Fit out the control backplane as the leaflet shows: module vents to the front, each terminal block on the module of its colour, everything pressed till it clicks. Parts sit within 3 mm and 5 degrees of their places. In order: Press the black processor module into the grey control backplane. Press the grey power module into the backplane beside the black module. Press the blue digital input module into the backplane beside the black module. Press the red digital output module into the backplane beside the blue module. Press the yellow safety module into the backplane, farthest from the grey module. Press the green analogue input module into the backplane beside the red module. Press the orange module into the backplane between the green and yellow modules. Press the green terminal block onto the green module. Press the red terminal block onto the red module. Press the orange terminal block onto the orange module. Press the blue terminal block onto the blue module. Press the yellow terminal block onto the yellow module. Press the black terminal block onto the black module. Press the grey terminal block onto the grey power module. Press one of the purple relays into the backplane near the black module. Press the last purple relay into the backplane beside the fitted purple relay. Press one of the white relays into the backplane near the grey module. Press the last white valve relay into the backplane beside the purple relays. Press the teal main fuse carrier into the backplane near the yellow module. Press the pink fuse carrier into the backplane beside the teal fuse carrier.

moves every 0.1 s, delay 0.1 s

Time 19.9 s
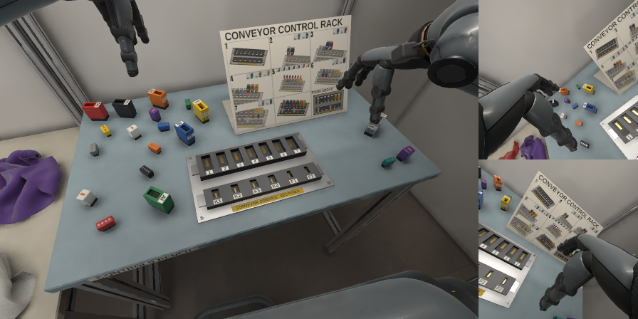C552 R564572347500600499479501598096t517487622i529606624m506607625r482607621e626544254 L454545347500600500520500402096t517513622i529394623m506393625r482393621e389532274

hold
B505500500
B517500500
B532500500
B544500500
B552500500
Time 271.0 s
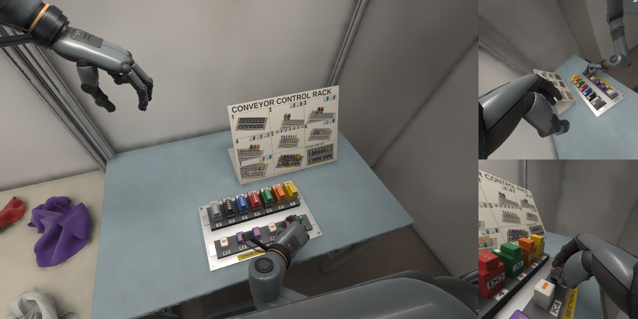C552 R536665316504579561587467537004t518538622i524558624m506558624r486543556e587615235 L444566339500600500403500477044t517483623i526423624m506423625r487460567e379541261

hold
hold
hold
hold
hold
hold
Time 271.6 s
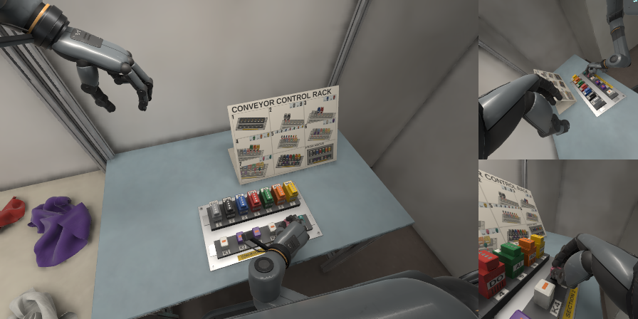C552 R536665316504579561587467537004t518538622i524558624m506558624r486543556e587615234 L444566339500600500403500477044t517483623i526423624m506423625r487460567e379541261

hold
R501500501
hold
R500500501
hold
R500501501
R500502500
R500503499
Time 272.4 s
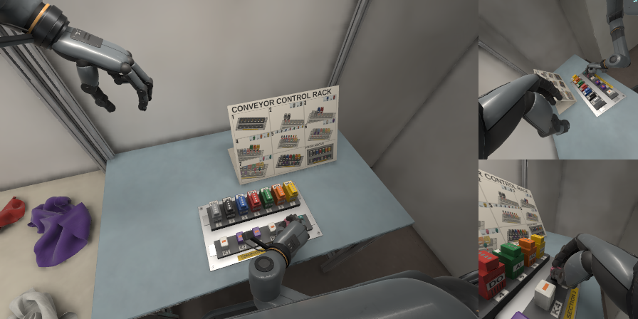C552 R536665316504579561587467537004t518538622i524558624m506558624r486543556e587615235 L444566339500600500403500477044t517483623i526423624m506423625r487460567e379541261

R500503499
R500500500500500500500
hold
hold
hold
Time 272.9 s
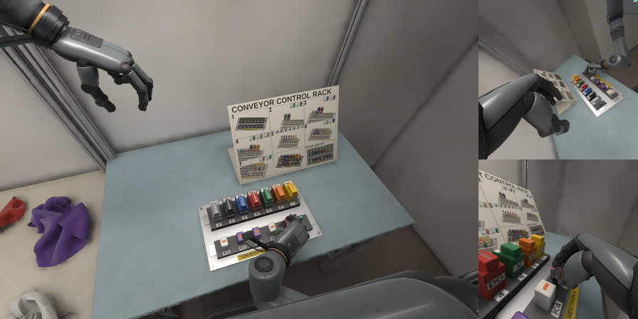C552 R536665316504579561587467537004t518538622i524558624m506558624r486543556e587615235 L444566339500600500403500477044t517483623i526423624m506423625r487460567e379541261

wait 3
R500500499500499501500
R500500498501496501500
R500500498502494501500
R501500498502494501500
R500501498501495500500
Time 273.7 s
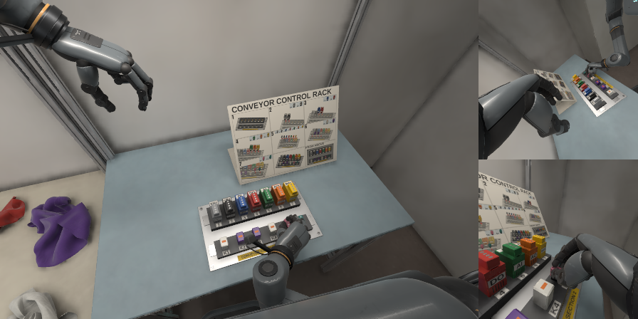C552 R536665316500578563585467542004t518538622i524558624m506558624r486543556e590613234 L444566339500600500403500477044t517483623i526423624m506423625r487460567e379541261

R500502499501495500500
R500500500500501500500
hold
hold
hold
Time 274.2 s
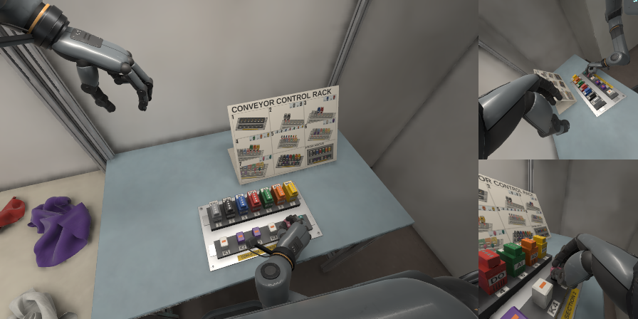C552 R536665316498577563584466543004t518538622i524558624m506558624r486543556e591612234 L444566339500600500403500477044t517483623i526423624m506423625r487460567e379541261

hold
hold
hold
hold
R501499500
R501500500500499500500
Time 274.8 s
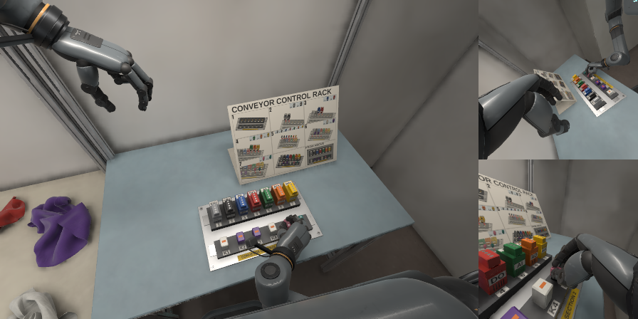C552 R536665316498577563584466543004t518538622i524558624m506558624r486543556e591612234 L444566339500600500403500477044t517483623i526423624m506423625r487460567e379541261

hold
R501501500500499500500
R501502500500498500500
R500503500500500500500i499488495m500471479
R501503499500502500500
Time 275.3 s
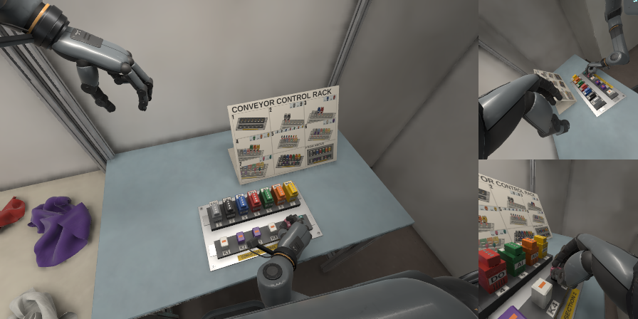C552 R537665316497577564583466545004t518538622i524558624m506558624r486543556e592612235 L444566339500600500403500477044t517483623i526423624m506423625r487460567e379541261

R501503499
R501503500
R501503500
hold
hold
R501506499
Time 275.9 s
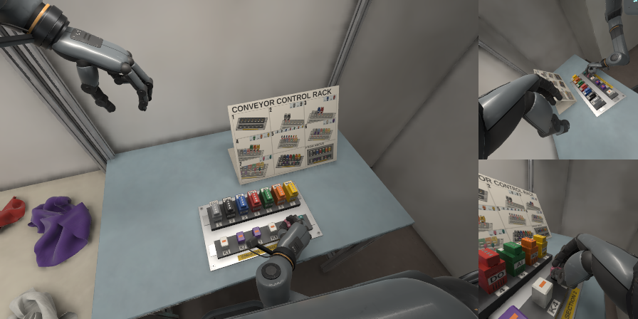C552 R537665316498577564584466543004t518538622i524558624m506558624r486543556e592612235 L444566339500600500403500477044t517483623i526423624m506423625r487460567e379541261

R501508499
R501510499
R501512499t502535480i499487495
R501512499
R502512499t505537478i498481491m500478488
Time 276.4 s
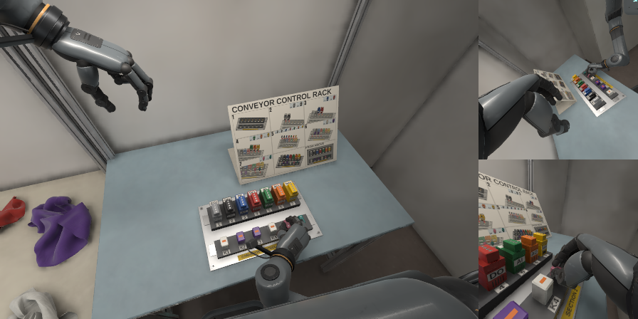C552 R537667316498576565584466543004t518538622i525558624m506558624r486543556e591613235 L444566339500600500403500477044t517483623i526423624m506423625r487460567e379541261

hold
hold
hold
R501505500t502528486i499484493m500482491
R501499500t500510496i500495498m500493497
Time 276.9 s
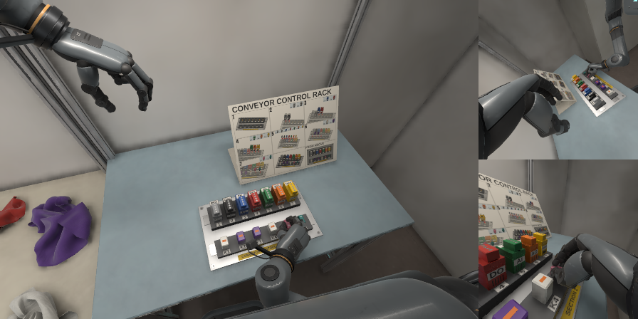C552 R537668316498576565583465543003t519540621i525559624m506559625r486543556e591613235 L444567339500600500403500477044t517483623i526423624m506423625r487460567e379541261

R501497500t500499500i500501500m500500499
R502494500500500501500t500499500i500502500m500501500
R502486498t500499500i500503501m500502500
R502481497t500500499i500503500m500502500e508494499
R502487498t500498500i500503500m500503500r500499501
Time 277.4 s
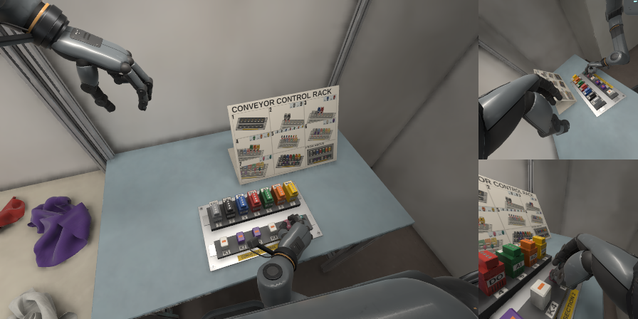C552 R537663315498577564584467543009t519536622i525561625m506561625r486543556e592612233 L444566339500600500403500477044t517483623i526423624m506423625r487460567e379541261

Rt499496501i500501500r500499505
Rt498495501r500499505
R499500500t498496501r500499505
Rr500499505
Ri500501500r500499504
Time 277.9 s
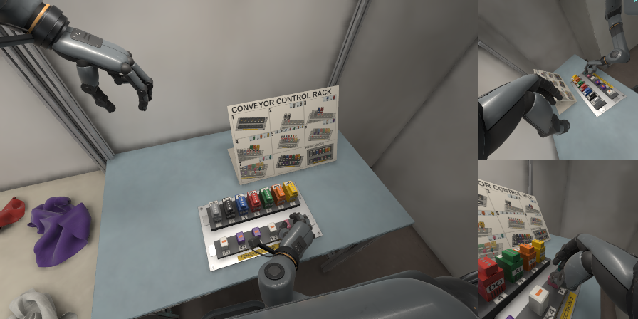C552 R537661315498577564584467543016t517531623i525563624m506564625r487542562e593611233 L444567339500600500403500477044t517483623i526423624m506423625r487460567e379541261

R504498503498500500500t500494500i501506500m500506499r500499504
R510495510496500501500t500488500i501512500m500511499
R519490518492500501500t500484500i501516500m500516500
R528485526487501501500t500482500i502517500m500517500
R536479530483502501500t500484500i501515500m500516500e520487512
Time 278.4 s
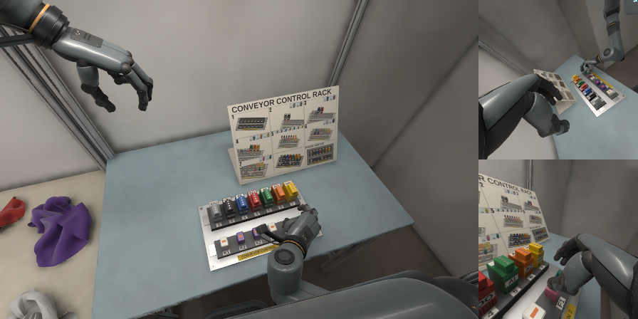C552 R544658320497583556584472546044t517517623i526577625m506577624r487540567e596609234 L444567339500600500403500477044t517483623i526423624m506423625r487460567e379541261

R542475531481502501500i501510500m500510500e521485515
R545473527480503500500e518486515
R547472521479504499500t500498500e515487516
R546472513479504499500e513488515
R542475506480504499500e510490513
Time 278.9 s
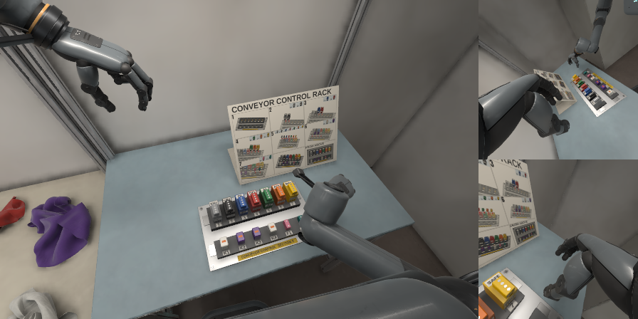C552 R570644333497598519587493549070t517504623i527590625m506590624r487540567e608600243 L444566339500600500403500477044t517483623i526423624m506423625r487460567e379541261

R534480501484504498500
R524486498489503498500
R514492497493502498500
hold
hold
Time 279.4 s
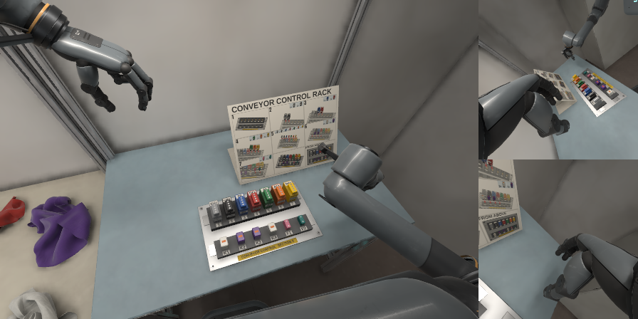C552 R581637333500600500588500547070t517504623i527590625m506590624r487540567e610597246 L444566339500600500403500477044t517483623i526423624m506423625r487460567e379541261

R500500500
hold
hold
hold
hold
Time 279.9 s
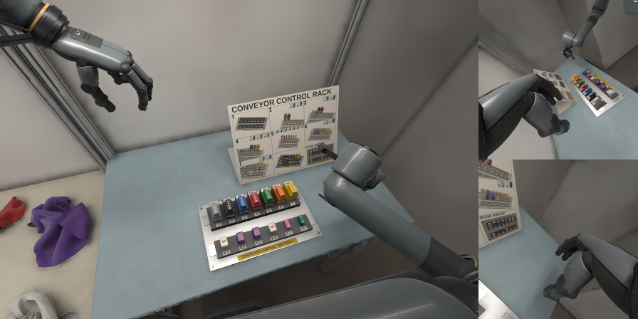C552 R581637333500600500589500546070t517504623i527590625m506590624r487540567e610597246 L444566339500600500403500477044t517483623i526423624m506423625r487460567e379541261

hold
hold
hold
hold
hold
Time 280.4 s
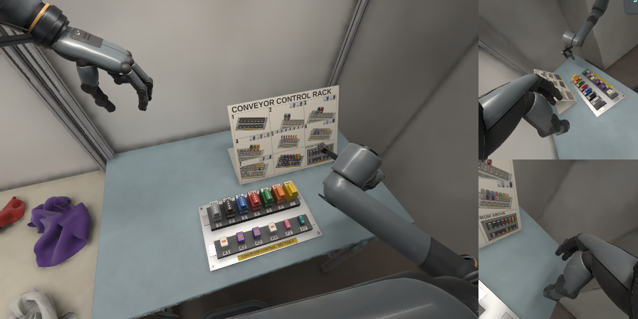C552 R581637333500600500589500546070t517504623i527590625m506590624r487540567e610597246 L444566339500600500403500477044t517483623i526423624m506423625r487460567e379541261

done
